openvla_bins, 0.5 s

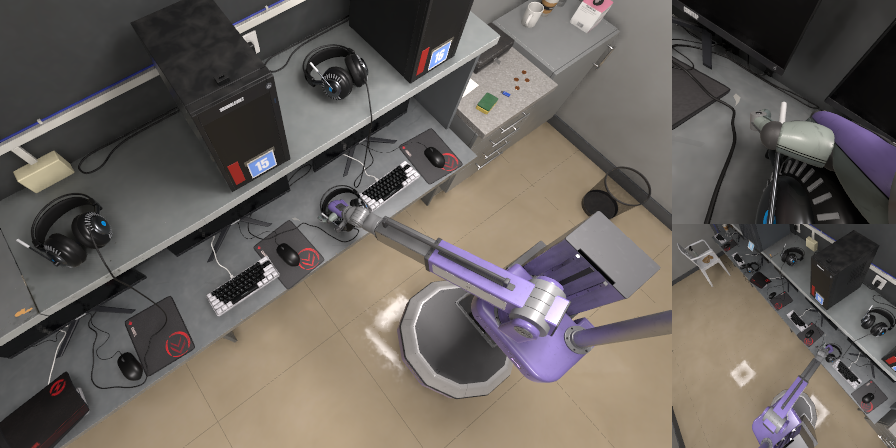R -21 -32 1728, -20 38 90, -57 -80 21, 0, tips 75 61 81, 22 54 121, 5 47 115, -9 36 109, -22 28 82. Camera 1603, 0 -38 -92

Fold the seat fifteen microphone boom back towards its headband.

128 128 129 128 128 128 20 142 111 124 128 127 128 128 128 128 126 136 133 127 131 133
